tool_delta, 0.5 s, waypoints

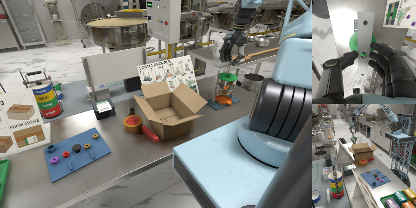R 442 372 1005, -3 100 4, -46 -5 89, 30, tips 0 -28 176, 30 25 178, 0 25 178, -30 25 178. Camera 1470, -1 56 83, 100 3 0

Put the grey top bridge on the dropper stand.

R500499518500500500485t500522492i500490497m500489497r500490497
